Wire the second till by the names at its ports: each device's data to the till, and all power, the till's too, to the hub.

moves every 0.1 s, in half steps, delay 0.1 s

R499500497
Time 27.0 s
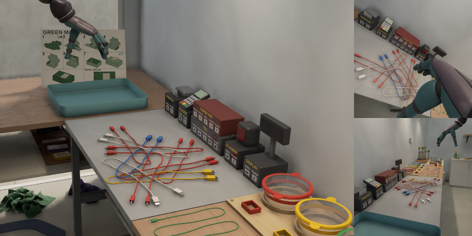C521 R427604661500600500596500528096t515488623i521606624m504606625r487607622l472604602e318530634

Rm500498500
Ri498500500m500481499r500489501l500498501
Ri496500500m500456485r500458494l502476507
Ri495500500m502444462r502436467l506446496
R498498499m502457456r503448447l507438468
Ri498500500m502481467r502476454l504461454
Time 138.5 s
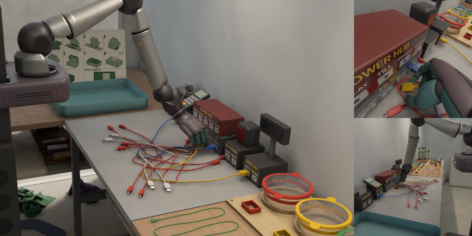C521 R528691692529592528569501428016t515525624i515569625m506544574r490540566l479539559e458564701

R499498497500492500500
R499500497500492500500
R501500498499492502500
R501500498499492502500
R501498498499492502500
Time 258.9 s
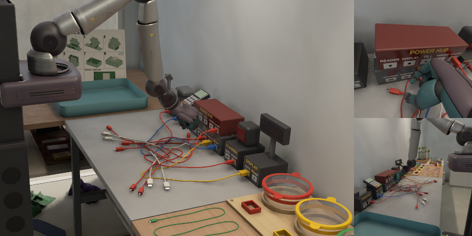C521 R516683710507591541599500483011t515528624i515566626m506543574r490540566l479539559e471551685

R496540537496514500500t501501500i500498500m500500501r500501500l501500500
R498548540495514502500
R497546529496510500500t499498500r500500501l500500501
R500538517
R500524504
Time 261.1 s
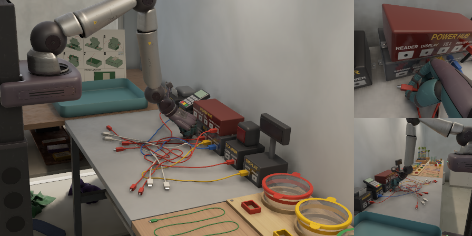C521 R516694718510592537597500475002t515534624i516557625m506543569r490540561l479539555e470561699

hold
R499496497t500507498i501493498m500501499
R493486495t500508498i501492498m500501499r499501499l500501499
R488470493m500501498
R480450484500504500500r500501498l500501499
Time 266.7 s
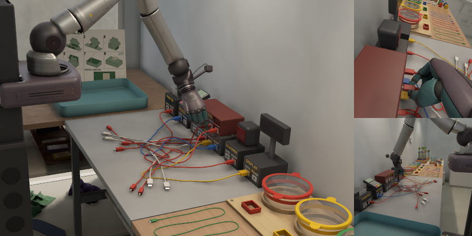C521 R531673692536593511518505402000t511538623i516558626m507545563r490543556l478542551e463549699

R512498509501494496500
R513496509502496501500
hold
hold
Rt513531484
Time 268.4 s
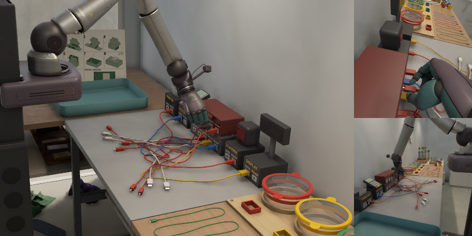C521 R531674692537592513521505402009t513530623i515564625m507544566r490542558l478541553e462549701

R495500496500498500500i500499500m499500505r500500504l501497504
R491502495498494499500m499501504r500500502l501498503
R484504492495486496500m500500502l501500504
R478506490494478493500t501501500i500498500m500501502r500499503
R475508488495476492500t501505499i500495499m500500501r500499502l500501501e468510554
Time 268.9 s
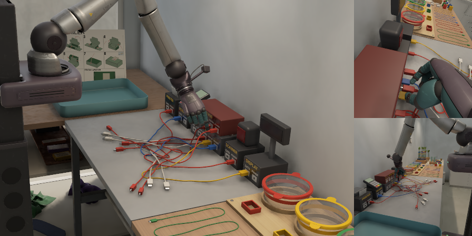C521 R530674692537592513524504403010t514529624i515565625m506543573r490541564l479539558e461549702

R478506490496480494500t501503500i500497500e470512551
R486504492498488495500t501506499i501494499e480510535
R493500495499494497500t500500501i500500501e490502515
Rt500504499i500495499r500500499e498502506
Rt500502501i500497501r499500500
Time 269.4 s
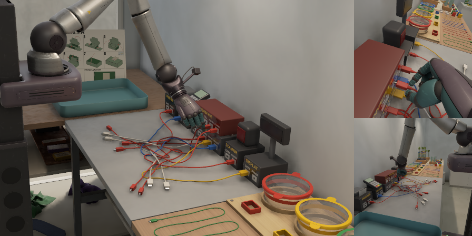C521 R527675690539591516537500407002t515534624i516559625m506543574r490540566l479540559e456550711

Rt500504500i501495500
Ri501496501r500500501
Rt500505500i501494500
Rt500503499i500496498
Rt501507497i501492496m500500498r500500498l500500499
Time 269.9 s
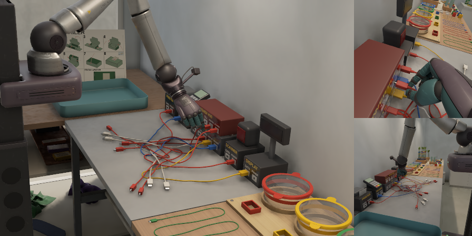C521 R527675690539591516537500407000t515536625i517555627m506543574r490540566l479540559e456550711

Rt501513496i502487495m500500497r500500497l501500497
Rm500500497
Rm500500497r500500497
Rt501513496i502487495m500500497r500500497l500500498
Ri502486495m500500497l500500498
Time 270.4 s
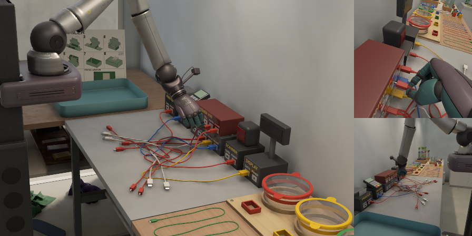C521 R527675690539591516537500407000t515538624i516554626m506543571r490540563l479540556e456550711

Rm500500497r500500497l500500498
Rt501514496m500500497r500500497l500501498
R503494503499506502500t502519493i504480492m500500497l500501498
R506488513497518507500t502522491i504477490m500500497r500501498l500501498
R507486520498524510500t503523491l500501498
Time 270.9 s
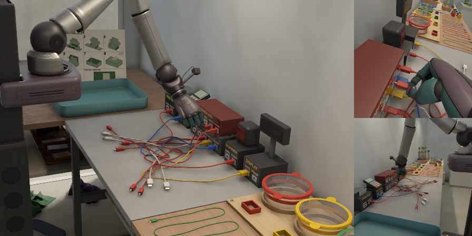C521 R527675690539591514535500406000t514539624i516554626m506543566r490540559l479541553e456550711

R509490521500524504500t504525489i505473487m500501498r500501498
R512496518503514497500t505526488i506470485r499501499
R515502512505500487500t505527487i506468484m500501499r499501499
R516502508504490489500r499501499
R519498507501484498500r500502499
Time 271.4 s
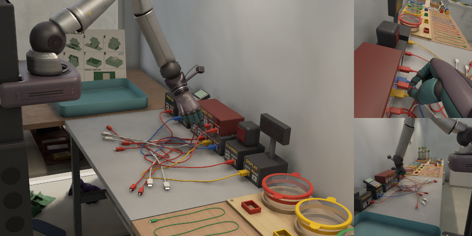C521 R527674692540591510524500403000t512541623i516556627m506545563r490541557l478541551e459550707

R520492510499488508500
R521490512497498514500
R519490518498506510500
R512498518503510499500
R509502516504506489500
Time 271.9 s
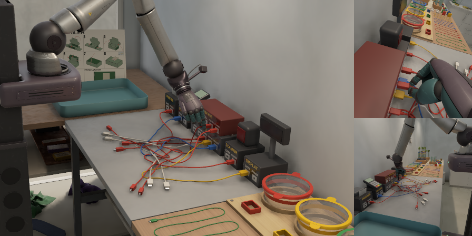C521 R528673692535593508526499403000t512542623i516556627m506545563r490543556l478541551e460549704

R508504512506498483500e481514538
R510502508505490487500
R510496508503488497500
R512494509500492504500
R511494511500498504500
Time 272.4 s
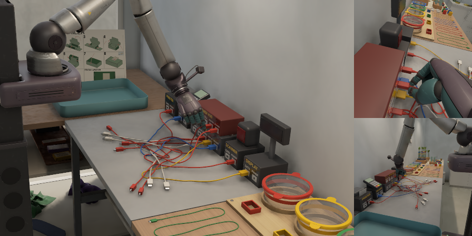C521 R528674692540591511527500404000t512542623i516557627m506545563r490543556l478541551e458551708

hold
hold
hold
R505496504t507530484i508462479
R501498498t509536479i510457473
Rt507526487i507467482m500500502r500499502l500500501
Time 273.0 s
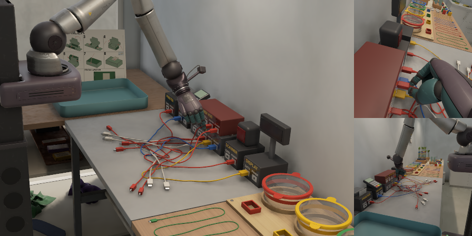C521 R528674692538592510526500403000t512542623i516556627m506545563r490543556l478541551e459550707

R500498500t504505497i502490494m500500504r500499504l500499503
Rt503490501i499507499m500498508r500498508l501498507
Rt503487501i499509499m500499509r500498507
Rt503486502i499509500
Rt501492501i499507500m500500502r500500502l500500502
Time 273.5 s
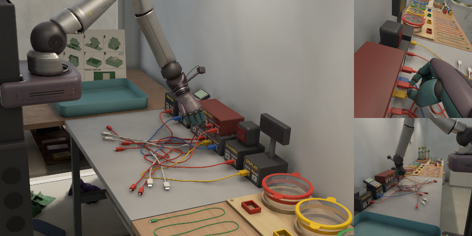C521 R528674692538592511527500404002t514535624i516560625m506543571r490541563l479539557e459550707

Rt500498500i500502500m500500501r500500502
R497496497t499501500
R490484492i500498500
R479470488t500501500
R460456482500496500500t500501500
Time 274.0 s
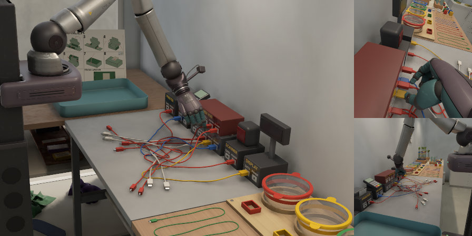C521 R528674692539592511527500404011t515528625i515565625m506543574r490540566l479539559e458549707

R443452480500490500500
R437466486500476500500
R437486497501464498500e440480545
R442502506500456500500
R443510508500454500500t500497500i500503500
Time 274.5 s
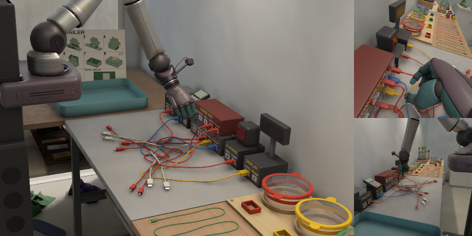C521 R518666689538591515538500407010t515529624i515564625m506543574r490540566l479539559e449540709

R445512509499454502500
R445514509502452501500t500497500i500503500
R446512511502450501500
R447512514502450501500
R447512516502450501500
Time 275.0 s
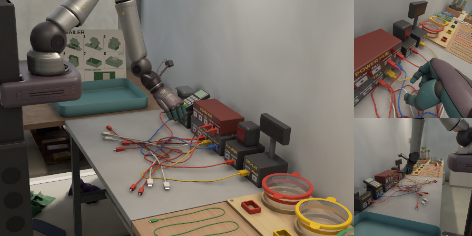C521 R506669692530592526567500425014t515526625i515567625m506543574r490540566l479539559e448539708

R447512516503450499500
R447512516503450499500
R447512516503450499500
R447512516502450501500
R446512513502450501500
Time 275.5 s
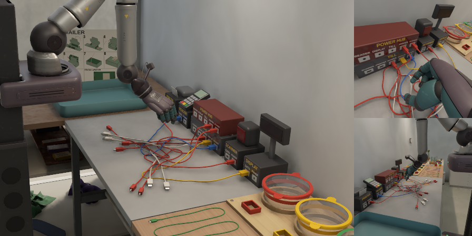C521 R495671696519591536589499454015t515526625i515567625m506543574r490540566l479539559e456539699

R447512514502450501500
R448512512502450501500
R447512514502450501500
R447512514502450501500
R447510514503450499500
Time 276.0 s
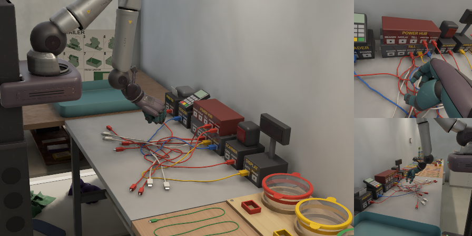C521 R483674699505591540599500488015t515526625i515567625m506543574r490540566l479539559e462543694

R447512514502450501500
R447512514502450501500e519524496
R447512514502450501500
R447512514502450501500
R449512515500450500500
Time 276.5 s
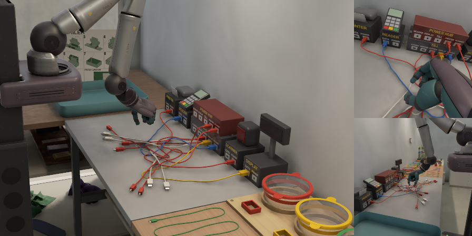C521 R472677703489591540597500525015t515526625i515567625m506543574r490540566l479539559e466548692

R447512514500452500500
R449512517500452500500
R449512517502452501500
R449512517502450501500
R447510516502450501500e498516523
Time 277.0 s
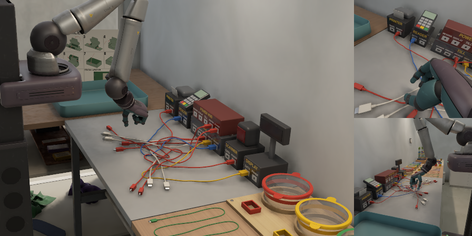C521 R460680706476591534582500557015t515526625i515567625m506543574r490540566l479539559e468552693

R447510516502450501500
R447512516500452500500
R451512516500454500500
R459508512500462500500
R469506509502472501500
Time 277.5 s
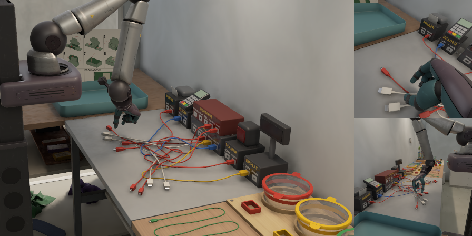C521 R449682709465591524557500582015t515526625i515567625m506543574r490540566l479539559e467555698

R481502504502484501500
R491502501500492500500
R496500499
hold
hold
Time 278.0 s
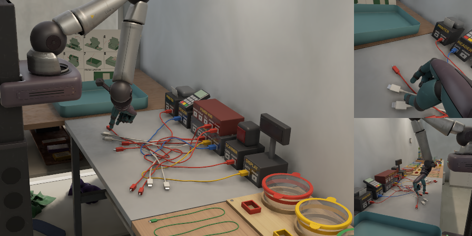C521 R445683711463591519545500589015t515526625i515567625m506543574r490540566l479539559e466556701

R487510506500498500500
R477524515499494497500
R466540521498492495500
R466548521498492495500
R473548515498494495500
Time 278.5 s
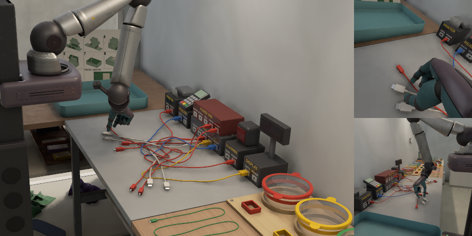C521 R441688713463591517542500591015t515526625i515567625m506543574r490540566l479539559e466559703

R482542508
R490526503
Re498516510
hold
hold
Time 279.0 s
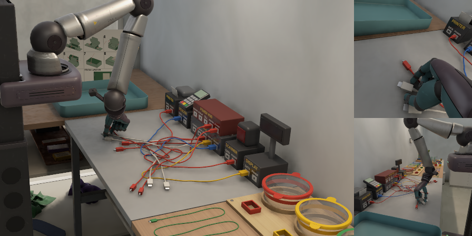C521 R438694715465592516540500591015t515526625i515567625m506543574r490540566l479539559e467568707

hold
Rt500506500i500496500
hold
Rt500506500i500496500
Rt500505500i500495500
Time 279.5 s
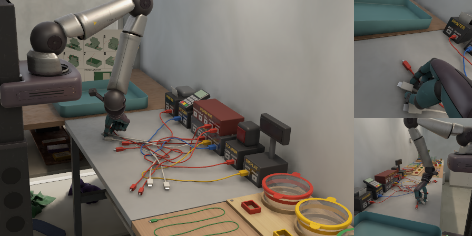C521 R438694715465592516540500591008t515531625i515564625m506543574r490540566l479539559e467568708

Rt500505500
Rt500501500i500499500
Rt500505498i500496498r500500499
Rt500509497i501492497m500500497r500500497l500500498
Ri501491497l501500497
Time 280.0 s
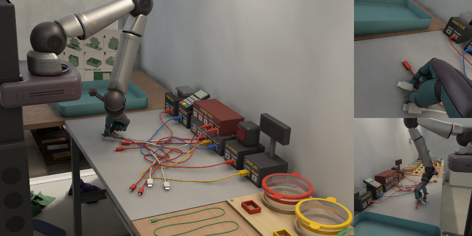C521 R438694715465592516540500591005t515533625i515562625m506543574r490540566l479539559e467568708

Rt501505499i501495499m500500497r500500497
Rt501504499i501496499m500500497r500500497l501501498
Rm500500497r500500497l500500498
Rm500500497r500501498l500501498
Ri500496499
hold
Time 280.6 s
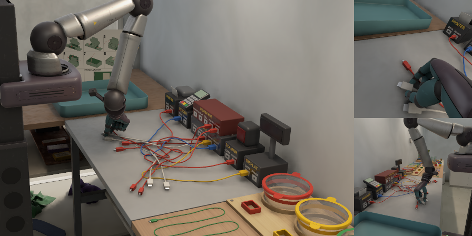C521 R438694715465592516540500591005t515533624i516562625m506544569r490540561l479540555e467568708

R497492501t500507498i500494498m500500499r499501499
R493480506i501493498m500501498r499501498l500500499
R483470521501500503500t500508498m500500497l500500498
R470468540m500500497r500501498
R460470560501502503500m500500498r500501498
